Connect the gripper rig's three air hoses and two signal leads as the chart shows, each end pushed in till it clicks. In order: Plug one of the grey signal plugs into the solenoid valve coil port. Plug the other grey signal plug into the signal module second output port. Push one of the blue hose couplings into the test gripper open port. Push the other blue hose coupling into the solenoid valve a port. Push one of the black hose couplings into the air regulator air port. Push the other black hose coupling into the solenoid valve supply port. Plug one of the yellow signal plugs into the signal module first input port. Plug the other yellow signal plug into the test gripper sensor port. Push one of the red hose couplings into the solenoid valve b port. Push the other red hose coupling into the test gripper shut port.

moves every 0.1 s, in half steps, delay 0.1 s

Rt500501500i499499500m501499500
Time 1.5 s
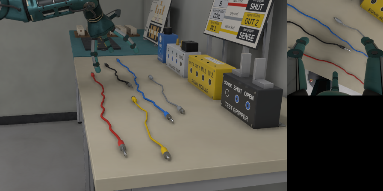C517 R479555548540590520524511404148t500416653i573542653m427542653e397510503

Rt500506500i492495501m508495501
Rt500525506i475486506m525486506
Rt500538507i475485505m525485505
Rt500538504i475485502m525485502
Rt500525500i475485499m525485499
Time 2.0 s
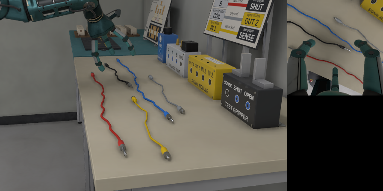C517 R479555548540590520524511404107t500439658i554531657m446531657e397510503

Rt500515498i475486497m525486497
Rt500511496i476486494m523487495
Rt500511495i477487492
Ri478487489
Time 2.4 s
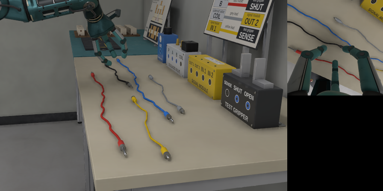C517 R479555548540590520524511404043t500467657i524514655m475514655e397510503

Ri479488487
Rt500501499i480489485
Ri482490483
Ri487493486
